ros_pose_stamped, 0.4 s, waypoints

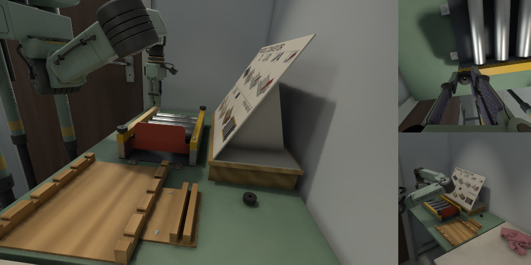R 469 217 89, 0 0 -100, -12 -99 0, 25. Base. Camera 734 -554 268, -10 93 -36, 99 13 7
pose: {position: {x: 0.4690, y: 0.2174, z: 0.0890}, orientation: {x: 0.998, y: -0.059, z: 0.001, w: 0.000}}
gripper: {position: 0.0254}
base: {forward: 0.0000, left: 0.0000, turn_left: 0.000}

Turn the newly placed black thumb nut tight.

pose: {position: {x: 0.4690, y: 0.2174, z: 0.0891}, orientation: {x: 0.995, y: -0.101, z: 0.002, w: 0.000}}
gripper: {position: 0.0316}
base: {forward: -0.0002, left: -0.0001, turn_left: 0.000}
